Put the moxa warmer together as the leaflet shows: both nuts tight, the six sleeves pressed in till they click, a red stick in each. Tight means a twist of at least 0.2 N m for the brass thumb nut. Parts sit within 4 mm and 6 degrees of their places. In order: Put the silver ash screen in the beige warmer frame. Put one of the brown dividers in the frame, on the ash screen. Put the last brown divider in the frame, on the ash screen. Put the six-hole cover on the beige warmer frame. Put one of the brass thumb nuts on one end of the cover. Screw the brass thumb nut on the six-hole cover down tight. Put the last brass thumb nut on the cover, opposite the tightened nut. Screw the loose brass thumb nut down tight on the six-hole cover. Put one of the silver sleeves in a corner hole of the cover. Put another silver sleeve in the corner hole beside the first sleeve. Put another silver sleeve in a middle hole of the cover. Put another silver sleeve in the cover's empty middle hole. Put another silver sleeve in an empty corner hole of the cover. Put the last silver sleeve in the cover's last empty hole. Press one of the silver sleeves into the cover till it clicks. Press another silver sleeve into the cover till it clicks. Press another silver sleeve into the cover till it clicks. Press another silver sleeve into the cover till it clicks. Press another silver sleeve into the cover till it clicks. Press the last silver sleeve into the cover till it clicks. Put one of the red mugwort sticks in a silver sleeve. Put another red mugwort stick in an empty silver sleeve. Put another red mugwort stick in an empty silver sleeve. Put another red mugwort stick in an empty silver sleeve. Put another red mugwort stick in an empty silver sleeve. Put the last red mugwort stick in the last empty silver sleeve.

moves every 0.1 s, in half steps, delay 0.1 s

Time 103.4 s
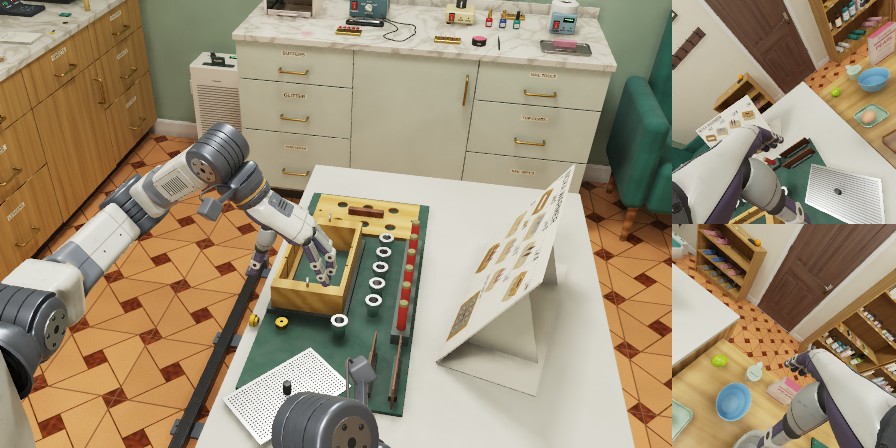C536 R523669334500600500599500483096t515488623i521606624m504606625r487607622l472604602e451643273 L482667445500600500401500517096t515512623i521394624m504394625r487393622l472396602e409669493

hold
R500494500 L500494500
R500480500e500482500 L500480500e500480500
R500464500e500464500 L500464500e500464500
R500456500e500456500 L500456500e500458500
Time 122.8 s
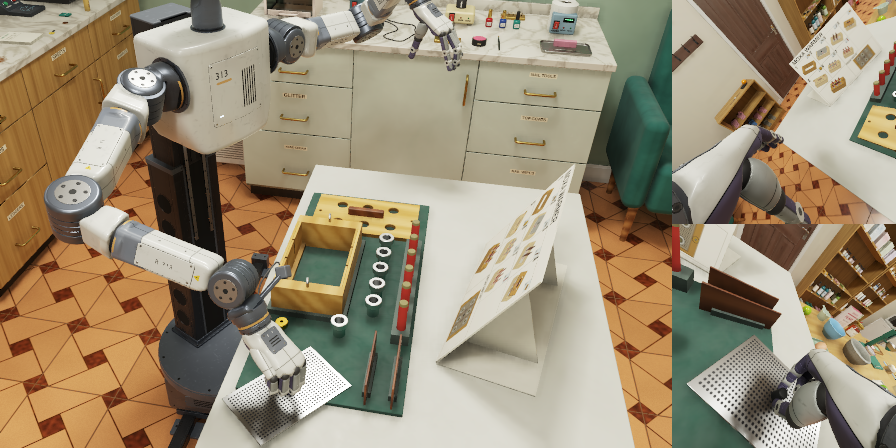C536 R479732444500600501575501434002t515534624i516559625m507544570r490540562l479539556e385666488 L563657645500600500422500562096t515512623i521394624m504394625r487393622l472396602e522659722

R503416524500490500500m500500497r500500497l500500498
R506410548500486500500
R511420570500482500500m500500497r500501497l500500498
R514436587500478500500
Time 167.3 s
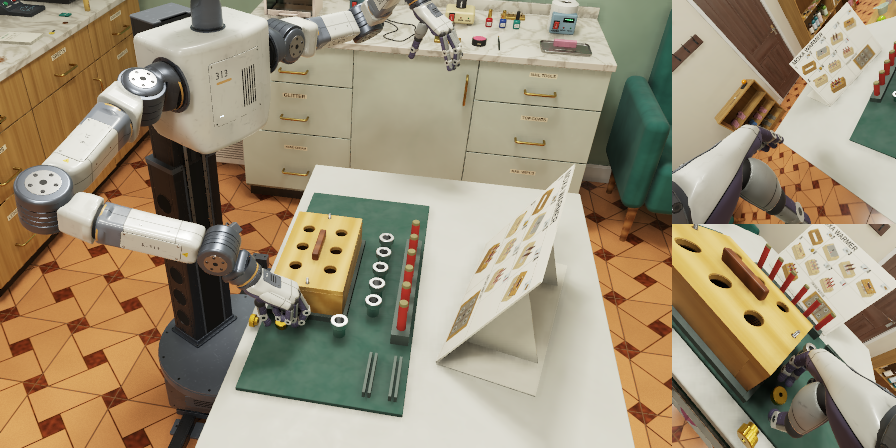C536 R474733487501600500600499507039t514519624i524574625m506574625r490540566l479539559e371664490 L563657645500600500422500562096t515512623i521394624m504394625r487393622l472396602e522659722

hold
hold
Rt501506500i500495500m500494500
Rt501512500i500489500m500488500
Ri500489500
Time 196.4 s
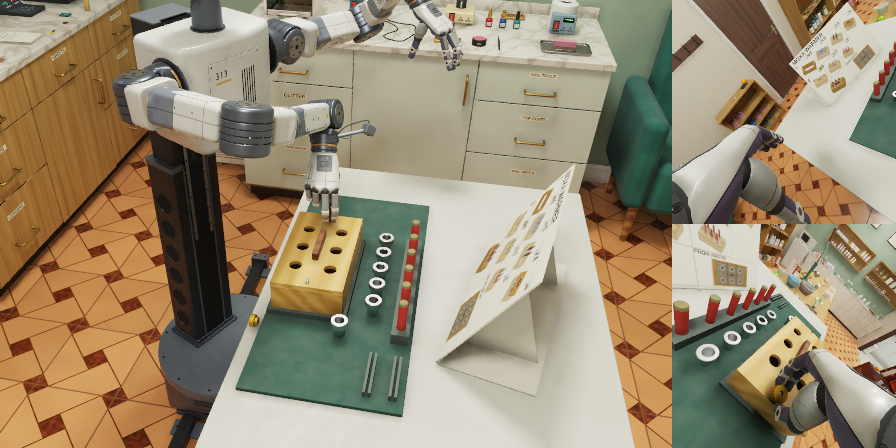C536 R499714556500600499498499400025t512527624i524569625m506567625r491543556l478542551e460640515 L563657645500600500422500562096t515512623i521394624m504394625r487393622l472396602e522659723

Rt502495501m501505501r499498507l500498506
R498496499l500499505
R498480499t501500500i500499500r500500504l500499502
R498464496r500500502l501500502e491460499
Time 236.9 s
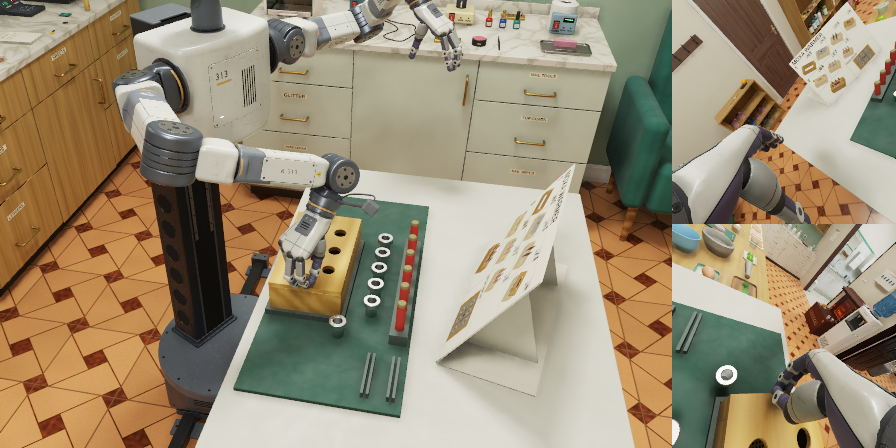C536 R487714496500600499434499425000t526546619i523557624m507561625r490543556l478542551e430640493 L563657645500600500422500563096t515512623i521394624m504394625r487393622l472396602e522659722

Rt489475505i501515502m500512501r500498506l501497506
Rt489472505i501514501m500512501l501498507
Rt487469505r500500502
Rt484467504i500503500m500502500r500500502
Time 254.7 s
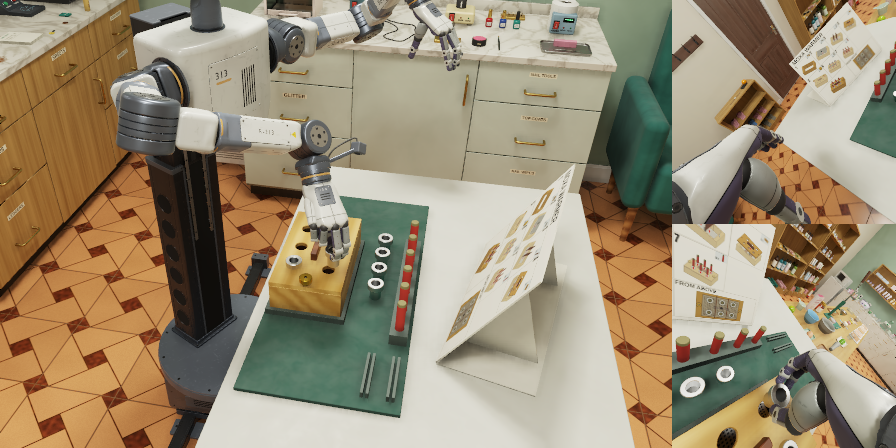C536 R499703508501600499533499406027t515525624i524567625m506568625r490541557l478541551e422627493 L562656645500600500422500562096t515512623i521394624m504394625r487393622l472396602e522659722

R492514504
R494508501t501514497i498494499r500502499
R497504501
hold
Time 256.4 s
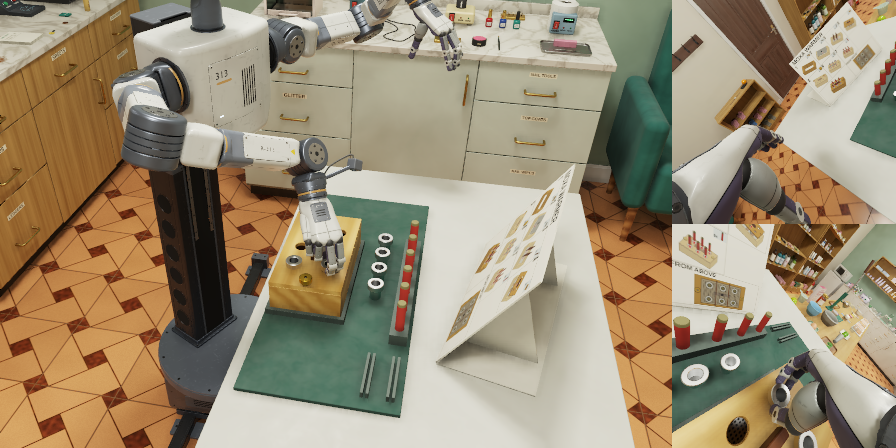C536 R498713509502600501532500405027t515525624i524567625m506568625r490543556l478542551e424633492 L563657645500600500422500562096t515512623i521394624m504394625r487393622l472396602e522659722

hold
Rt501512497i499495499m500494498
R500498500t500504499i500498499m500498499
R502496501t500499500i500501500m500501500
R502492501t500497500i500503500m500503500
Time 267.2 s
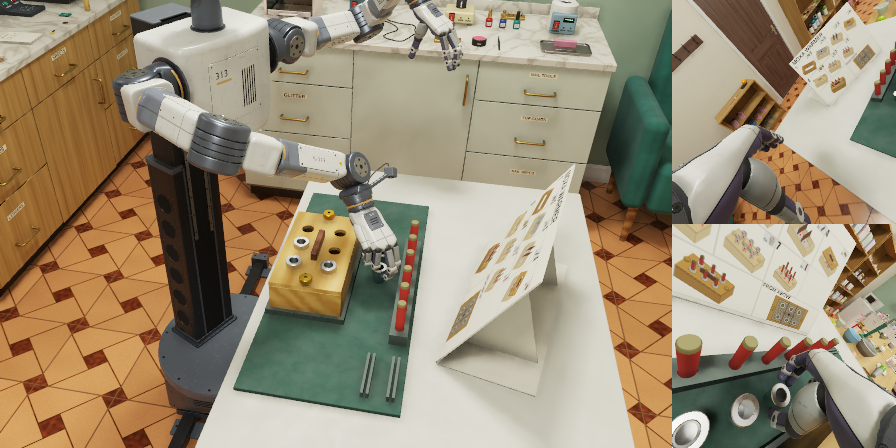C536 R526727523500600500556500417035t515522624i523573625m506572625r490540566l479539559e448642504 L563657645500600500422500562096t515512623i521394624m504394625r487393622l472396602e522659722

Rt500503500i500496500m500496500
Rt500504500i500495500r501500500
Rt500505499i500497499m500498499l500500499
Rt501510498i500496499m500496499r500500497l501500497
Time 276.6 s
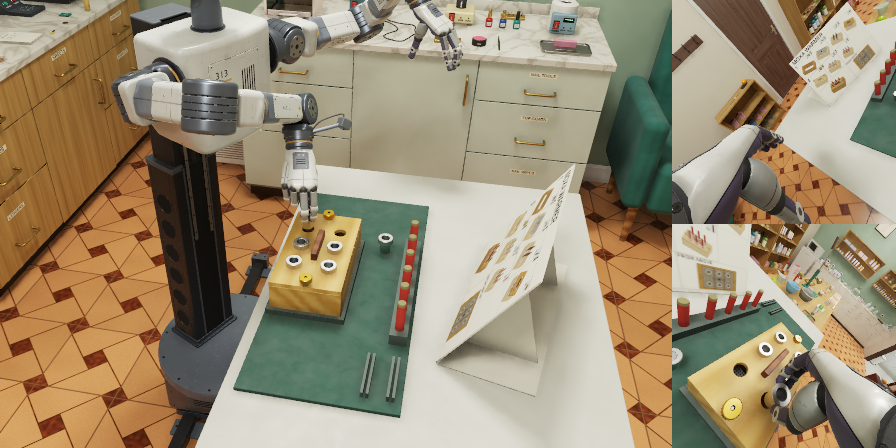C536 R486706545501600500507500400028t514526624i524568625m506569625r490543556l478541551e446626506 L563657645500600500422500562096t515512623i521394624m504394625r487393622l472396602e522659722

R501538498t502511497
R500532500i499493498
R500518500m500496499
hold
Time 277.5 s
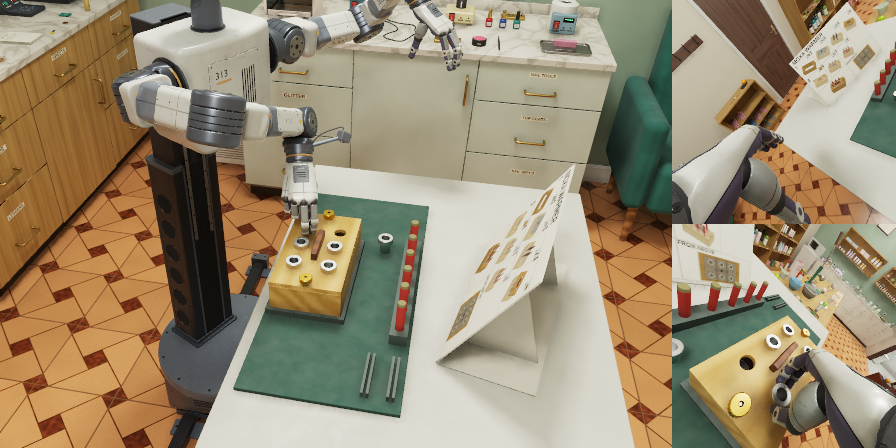C536 R487714545501600500507500400028t515526624i524568625m506569625r490543556l478541551e448630506 L563657645500600500422500562096t515512623i521394624m504394625r487393622l472396602e522659722

R502492501t500497500i500503500m500503500
R502472501t500495500i500505500m500505500
R504456501t501491500i500508500m500508500r500498503l500500503e489466502
R529462503500496500500t501493500i500506500m500505500r500499503l500499503
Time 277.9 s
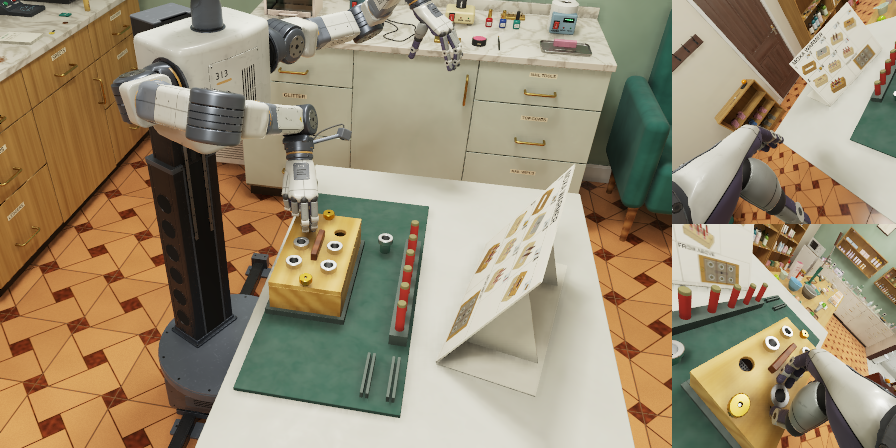C536 R487711545502600500507500400034t514523624i524571625m506572625r490543556l478541551e447629506 L563657645500600500422500562096t515512623i521394624m504394625r487393622l472396602e522659722

R559478509500492500500r500498506l501498506
R584492511499490502500t500499500r500499503l500499503
R599504511499486502500r500497504
R600512512500482500500r500498503l500500502
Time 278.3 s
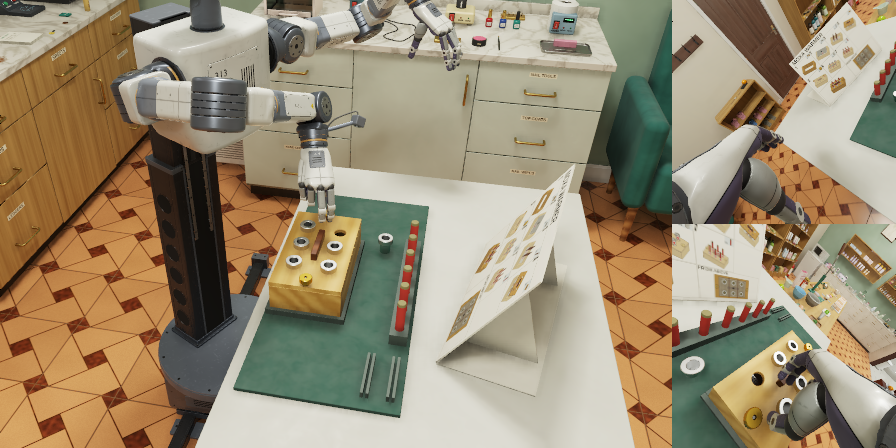C536 R501705547501600500513500401046t515516624i524577625m506577625r490541561l478540556e453626512 L563657645500600500422500562096t515512623i521394624m504394625r487393622l472396602e522659722

R598518513500482500500r500499503
R596528511500482500500e544522542
R591540511500484500500r500501502l500500502
R571552509501486498500
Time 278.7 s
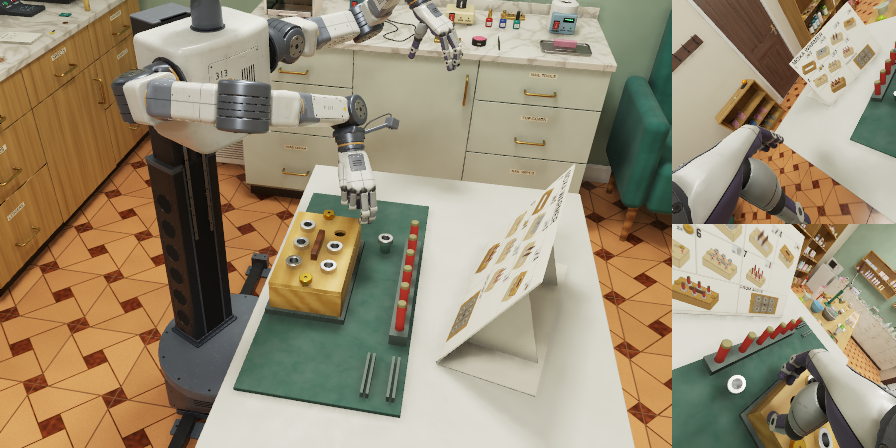C536 R522710549500600500526500403046t515516624i524577625m506577625r490540565l478540558e462632520 L562656645500600500422500562096t515512623i521394624m504394625r487393622l472396602e522659722

R549558506501488498500
R525548502l501500501
R507536500e508534503
R500522500498498499500e498530492
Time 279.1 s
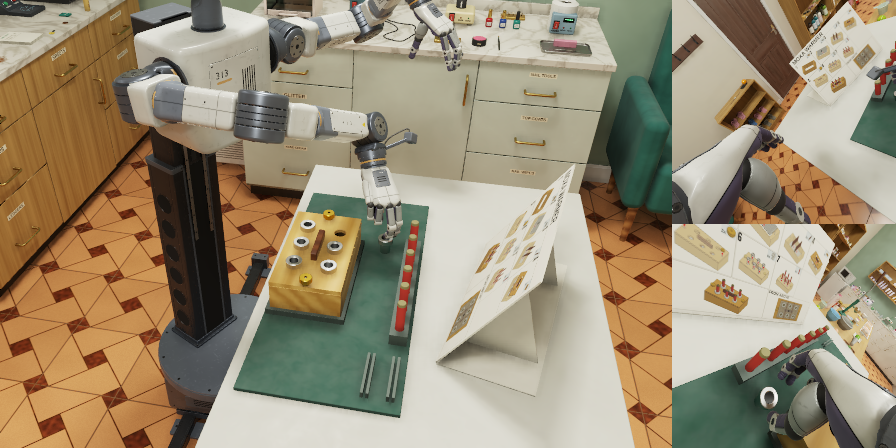C536 R531720550499600500532501405046t515516624i524577625m506577625r490540566l478540559e466640523 L563657645500600500422500562096t515512623i521394624m504394625r487393622l472396602e522659722

R500512500e499522494
Re499512497
R500502500
hold
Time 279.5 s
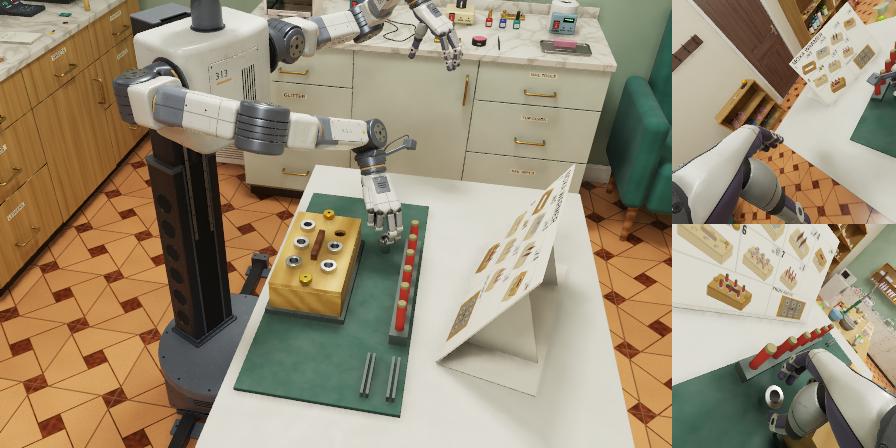C536 R531723550500600500533500405046t515516624i524577625m506577625r490540566l479540560e466643522 L563657645500600500422500563096t515512623i521394624m504394625r487393622l472396602e522659722

hold
R503516499501500498500
R503530499
R502524501
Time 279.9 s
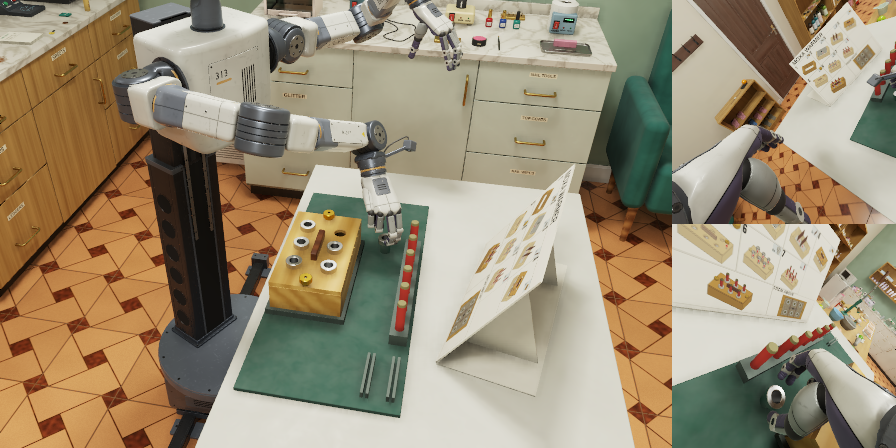C536 R531726550500600500533500405046t515516624i524577625m506577625r490540566l479540560e466646522 L563657645500600500422500562096t515512623i521394624m504394625r487393622l472396602e522659722

hold
R500500500
hold
R500500500500502500500t500506500i500494500m501495500
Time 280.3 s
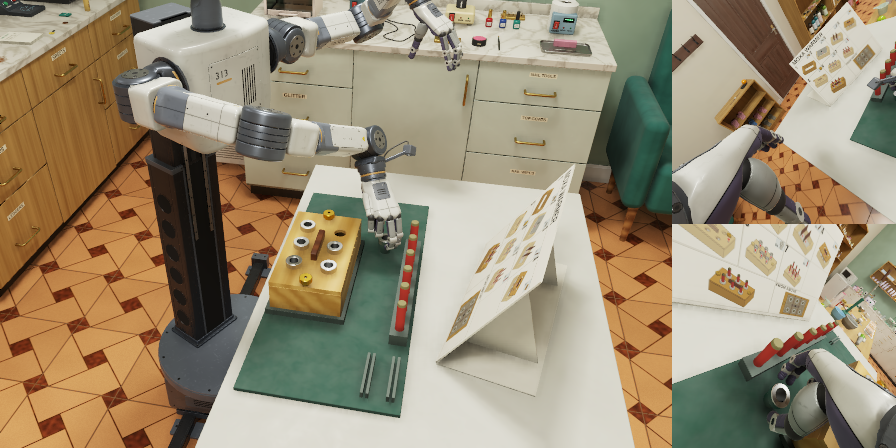C536 R531727550500600500533500405046t515516624i524577625m506577625r490540566l479540560e466646523 L563657645500600500422500562096t515512623i521394624m504394625r487393622l472396602e522659722

Rt500502500i500499500m501500500
Rt500507500i499497500m500497500r500500499l500500499
Rt500504500i500495500m500495500r500500501l500499500
Ri500495500m500495500r500500501
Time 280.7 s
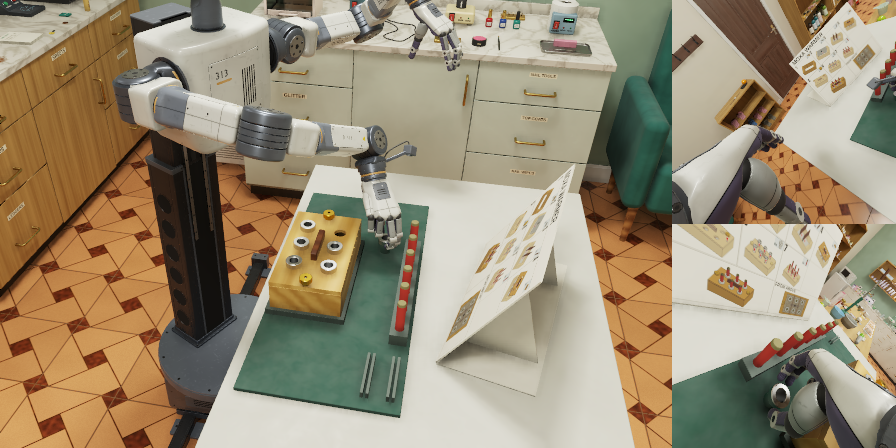C536 R531727550500600500532500405036t515522624i524573625m506574625r490540566l479539559e466646523 L563657645500600500422500562096t515512623i521394624m504394625r487393622l472396602e522659722

Rt500504500i500495500m500495500r500500501
Rt500504500i500496500m500496500
Rt500503500i500498500m500499500r500500499
Rt501509498i499496499m500497499r500500497l500501498
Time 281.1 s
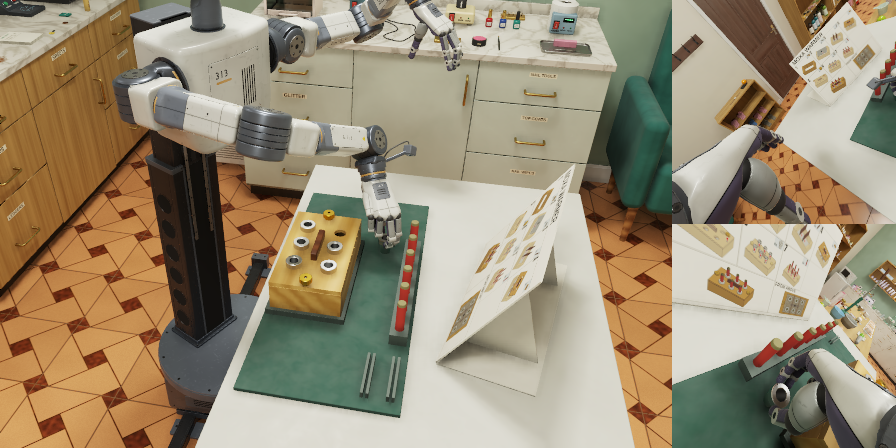C536 R531727550500600500532500405030t515523625i524569626m506569625r490540567l479539560e466646523 L563657645500600500422500562096t515512623i521394624m504394625r487393622l472396602e522659722

Rt501516496i499493498m500494498l501500497
R500496500t501516496r500500497l501501497
R500472500t501517496i499490498m499491497r500500497l501501497
R498442499500498500500t501511498i499493499m499493498r500500497
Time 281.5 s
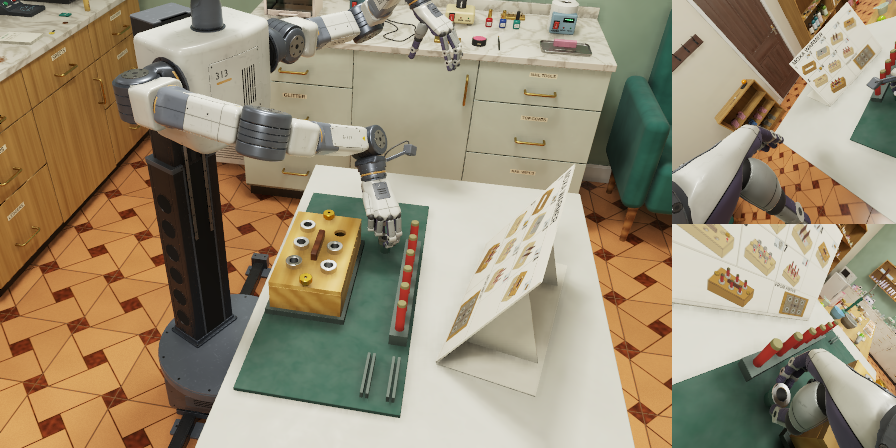C536 R531725551500600500532500405028t515526624i524568625m506569625r490540563l479540556e466645522 L563657645500600500422500562096t515512623i521394624m504394625r487393622l472396602e522659722

R489418495500486500500r500500497l500500498e475442476
R475410490500474500500m500494498r500500497l500500498e461432464
R458426487500468500500l500500498e446440452
R443448481500464500500t501510498i499495499m500496499r500501497l500501498e436454445
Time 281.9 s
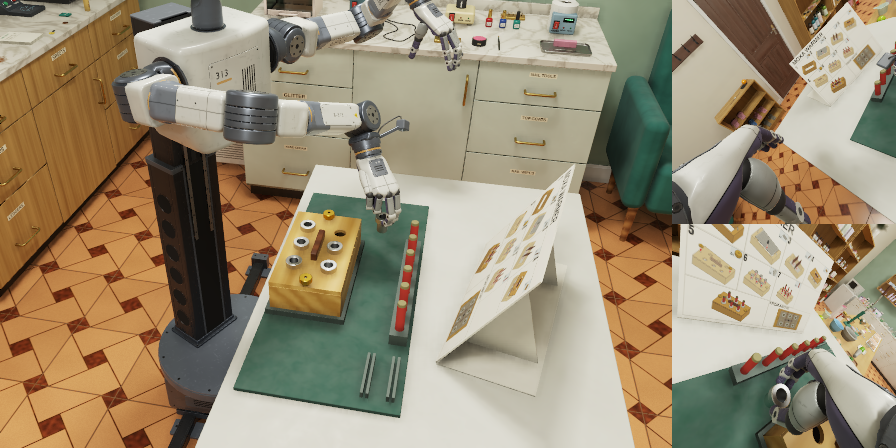C536 R526708549501600500547500412028t515525624i524567626m506568625r490540559l479540554e458633515 L563657646500600500422500563096t515512623i521394624m504394625r487393622l472396602e522659722

R435466478500464500500t502511498m500495499l500501498
R430478475500464500500t501509498i500496499m500496499
R429490474499466502500t501510498i500495499r500501499l500501499
R432496476499472502500t501508498i500496499
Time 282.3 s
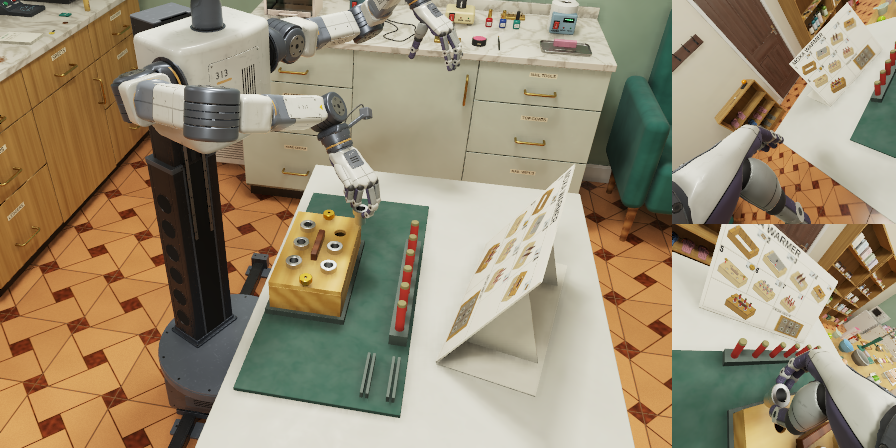C536 R512702544501600500568499427028t515525625i524568626m506569625r490541557l478541552e442627502 L563657645500600500422500563096t515512623i521394624m504394625r487393622l472396602e522659722

R452506485500482500500t501509498r499501499
R476516493502490501500t501507499m500497499r499502499
R491516496e490504493
R497510498499498502500t501509498m500496499r500501500e497500498
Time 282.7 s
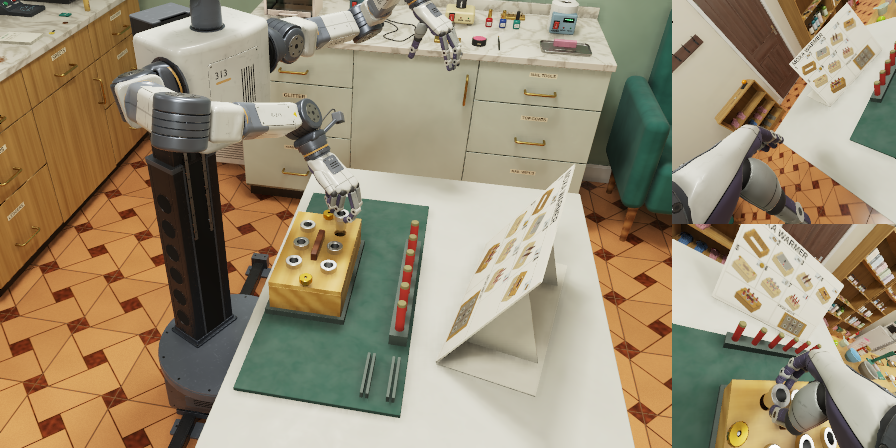C536 R505704541501600500575500434029t515524625i524568626m506569625r490542556l478542551e435628498 L562656645500600500422500562096t515512623i521394624m504394625r487393622l472396602e522659722

Re498498499
R498500499500500500500t501509498
hold
R500500500
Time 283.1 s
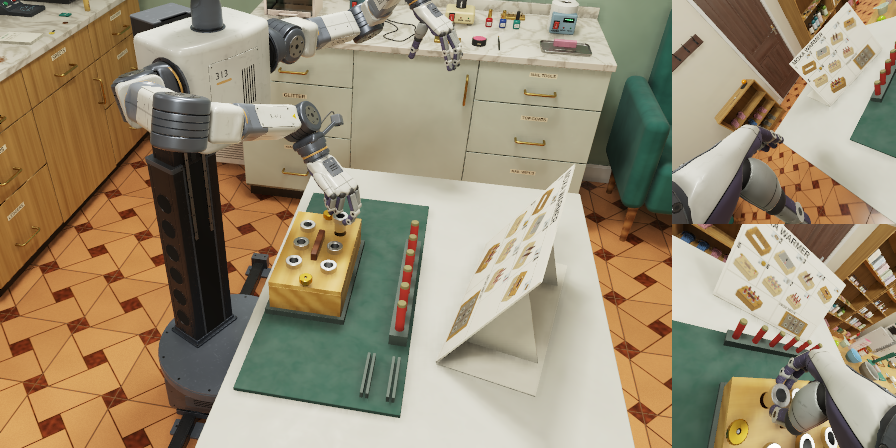C536 R504705541500600500575499434029t515525624i524568626m506569625r490543557l478542551e434628498 L563656645500600500422500562096t515512623i521394624m504394625r487393622l472396602e522659722

hold
hold
R502502501
R502508501
R502522501
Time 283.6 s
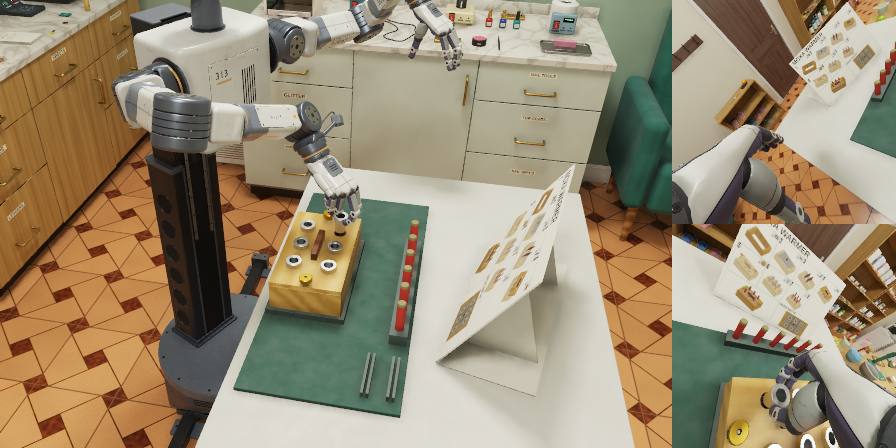C536 R504706541500600500575500434029t515525624i524568626m506569625r490543557l478542551e435629498 L563657645500600500422500562096t515512623i521394624m504394625r487393622l472396602e522659722

R502534501
R500538500
R500532500e511514502
R499518502
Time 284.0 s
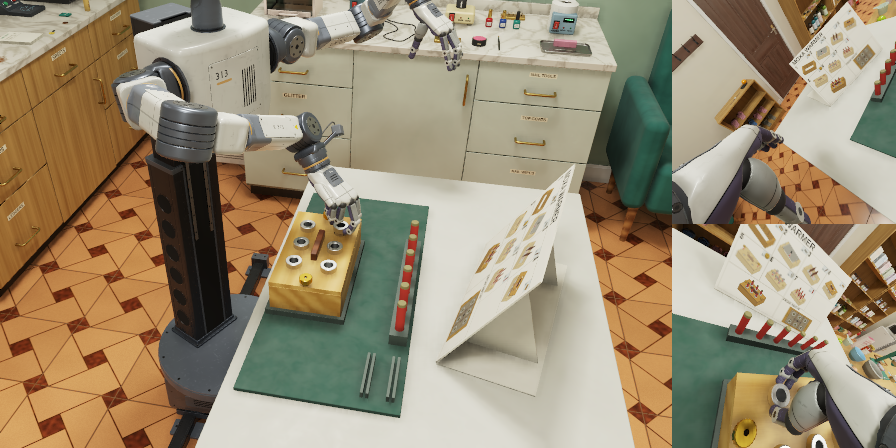C536 R505713541500600500575500434029t515525624i524568626m506569625r490543557l478542551e437633498 L563657645500600500422500562096t515512623i521394624m504394625r487393622l472396602e522659722

hold
hold
hold
Rt500504499i499498499m500498499
R500498500t500501500i500500501m500499500
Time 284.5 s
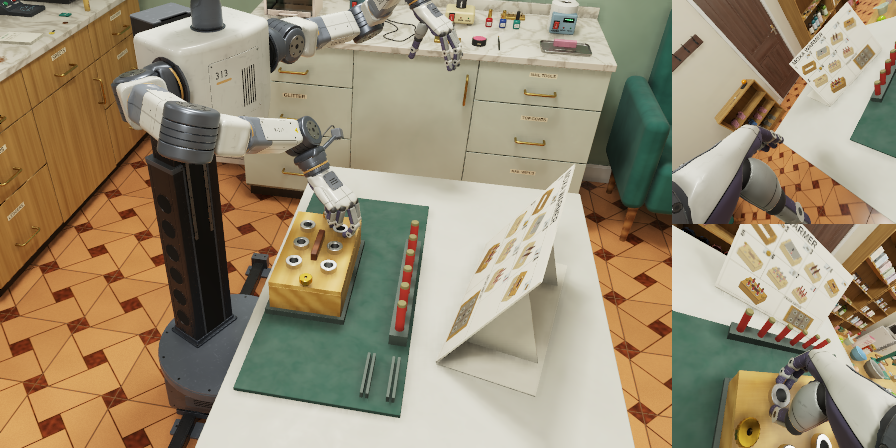C536 R504714541500600500575499434029t515525624i524568626m506569625r490543557l478542551e437633498 L563657645500600500422500563096t515512623i521394624m504394625r487393622l472396602e522659722

R500496500t500498500i500502500m500502500
R500494500t500496500i500504500m500504500
R500488500t500493500i500508499m500507500r500499502l500499501
R500480500t500495500i500506500m500505500r500498504l500500503
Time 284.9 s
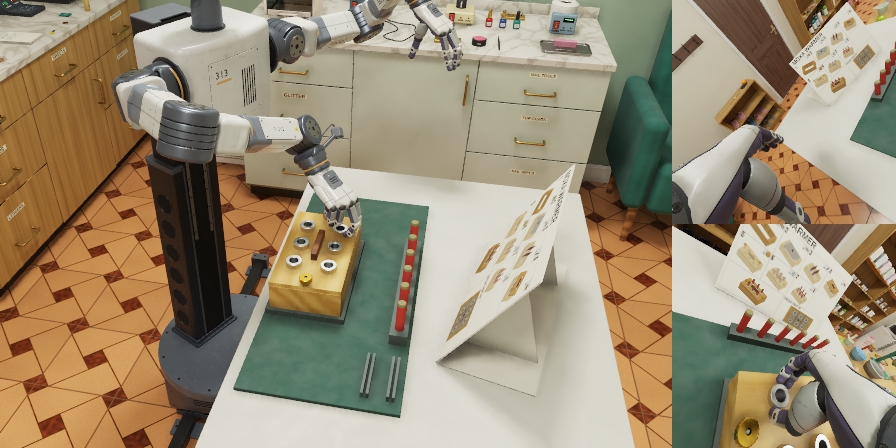C536 R504713541500600500575500434035t515522624i524571626m506572626r490543557l478542551e437633498 L563657645500600500422500562096t515512623i521394624m504394625r487393622l472396602e522659722

R500482500i500503500r500499503l500499504
R500488500r500497504
Rr500499505l501497504
Rt500501500l501498503
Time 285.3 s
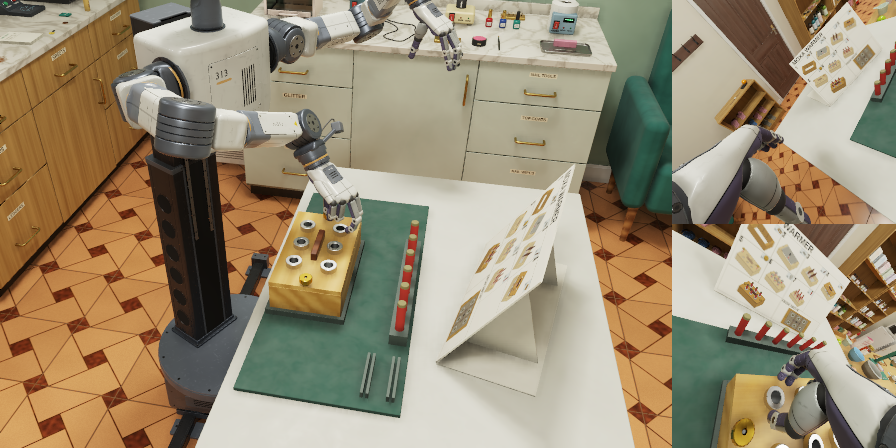C536 R504709541500600500575500434043t515518624i524576626m506576626r490539562l478540556e436631498 L563657645500600500422500562096t515512623i521394624m504394625r487393622l472396602e522659722

Rr500501504l501499503
Rr500500502
Rt501508500i497495500m498495500l500500501
Rt501509500i498497500m498496501
Rt501509500i498497500m498496501
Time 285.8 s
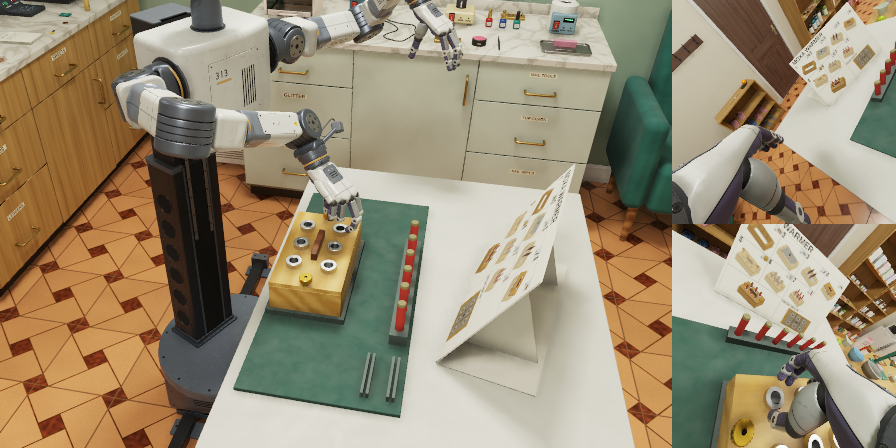C536 R504709541500600500575499434037t515522625i522573626m505574626r490540566l479539559e436631498 L563657645500600500422500562096t515512623i521394624m504394625r487393622l472396602e522659722

Rt501509500i500497501m499496501
Rm499495500
Ri500497501m500495500
Ri500495500m500494499
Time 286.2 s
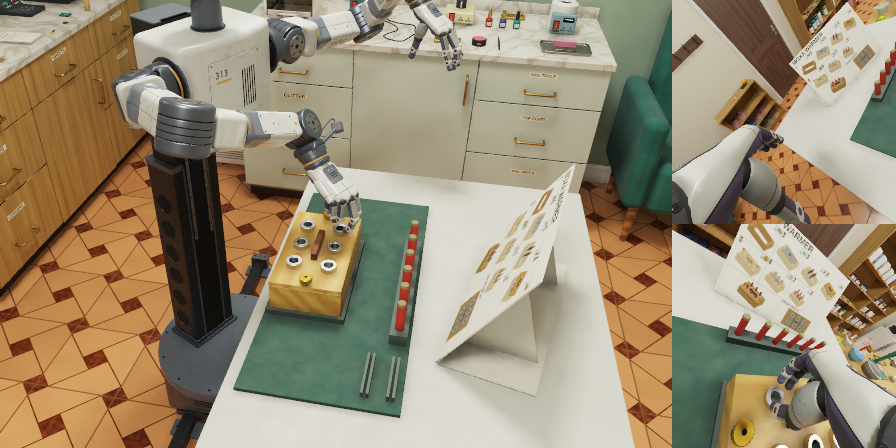C536 R504709541500600500575499434022t517532625i522570627m504568627r490540566l478539559e436631498 L563657645500600500422500562096t515512623i521394624m504394625r487393622l472396602e522659722

Ri499494499m500494499
Ri499493499m500495499
Ri499495499
hold
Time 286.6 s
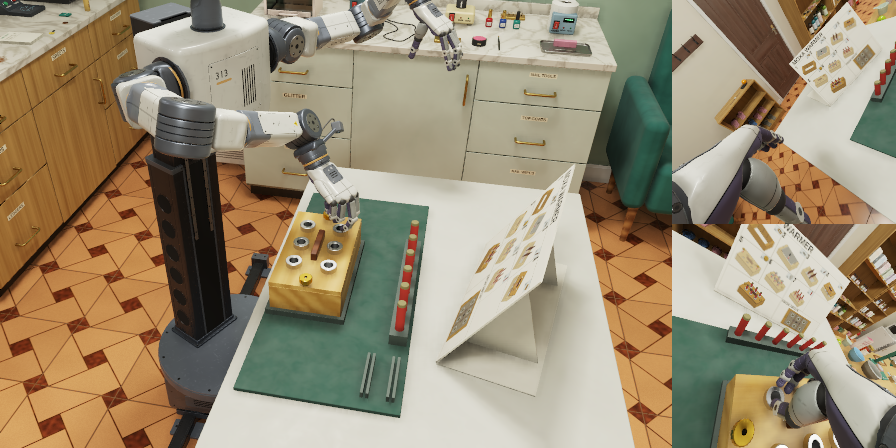C536 R504709541500600500575499434015t517533625i521563626m504562626r490540566l478539559e436631498 L563657645500600500422500562096t515512623i521394624m504394625r487393622l472396602e522659722

hold
R500496500500514500500
R500494500500528500500
R500498500500534500500
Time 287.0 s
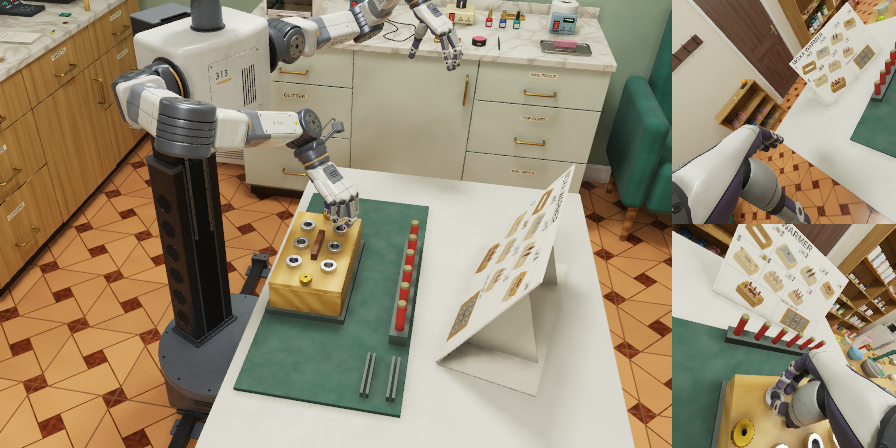C536 R504709541500600500571499429013t517533625i521561626m504561625r490540566l478539559e438631499 L563656645500600500422500562096t515512623i521394624m504394625r487393622l472396602e522659722

R500500500500534500500e528496519
R500500500500532500500
R500500500500532500500
R498500499500534500500
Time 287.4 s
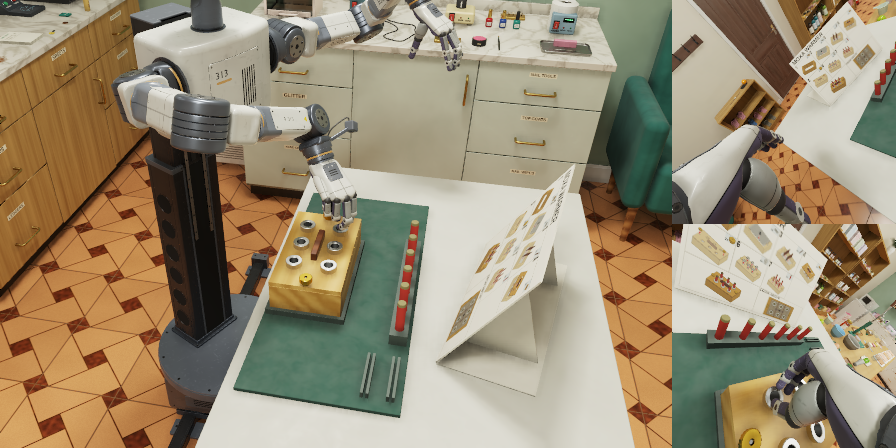C536 R504709541501600500551499414013t517533625i521561626m504561625r490540566l478539559e443631502 L563657645500600500422500562096t515512623i521394624m504394625r487393622l472396602e522659722

R498500499499534502500
R500500500499534502500
R500500500500532500500
R500504500500532500500
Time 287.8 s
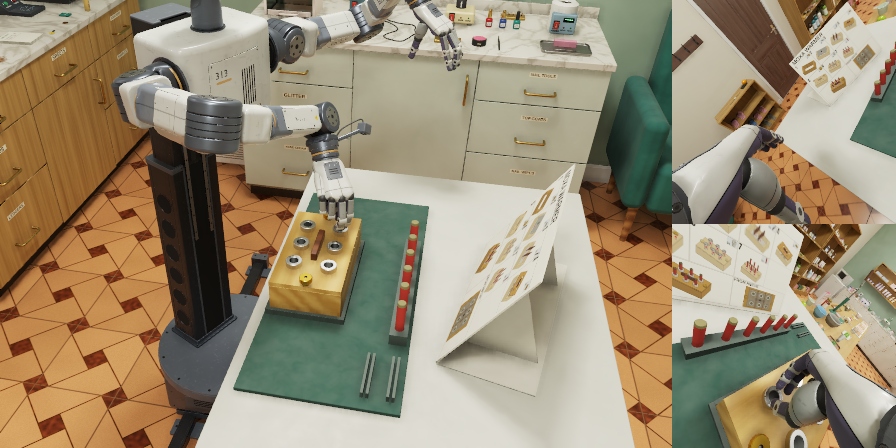C536 R504709541500600500528499404013t517533625i521561626m504561625r490540566l478539559e448633506 L563657645500600500422500562096t515512623i521394624m504394625r487393622l472396602e522659722

R498510499502530501500e520508516
R500520500502520501500e515510510
R500526500
R500530500
